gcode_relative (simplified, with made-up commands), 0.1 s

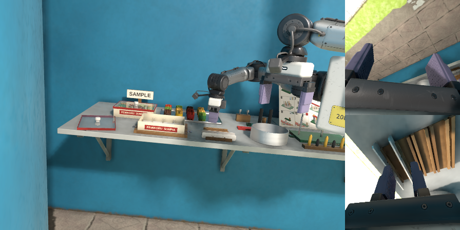R 199 -553 86, 0 -1 -100, -83 -56 0, 30. L 513 -71 286, 0 0 -100, 0 -100 0, 94. Base. Camera 1176 271 407, -64 -73 -24, -76 64 8

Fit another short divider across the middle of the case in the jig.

T1 G91 G1 X-4.6 Y6.1 Z-3.9 A0.0 B0.1 C3.2 S29.8
